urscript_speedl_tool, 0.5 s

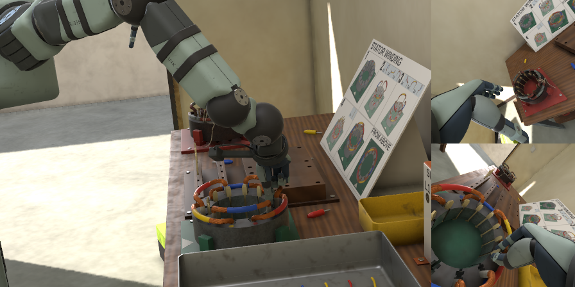R 54 485 1143, -1 100 3, 24 -3 97, 2, tips 12 26 105, 14 44 106, 5 37 61, -8 34 54. L -208 277 1791, 1 100 0, -93 1 -37, 81, tips 13 10 103, 18 -89 104, 3 -89 105, -11 -90 102. Base. Camera 574, -3 31 95, 99 10 0

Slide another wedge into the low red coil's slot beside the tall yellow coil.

speedl(in_tool([0.001, 0.001, -0.016, 0.00, 0.00, 0.00]), a=5) # right
rq_move(247) # right
set_thumb([0.000, -0.011, 0.002]) # right
set_index([0.001, 0.000, 0.002]) # right
set_middle([0.000, 0.000, 0.000]) # right
set_ring([0.000, 0.000, 0.000]) # right
speedl(in_tool([0.000, 0.000, 0.000, 0.00, 0.00, 0.00]), a=5) # left
rq_move(0) # left
set_thumb([0.000, 0.000, 0.000]) # left
set_index([0.000, 0.000, 0.000]) # left
set_middle([0.000, 0.000, 0.000]) # left
set_ring([0.000, 0.000, 0.000]) # left
set_base([0.000, 0.000, 0.000])
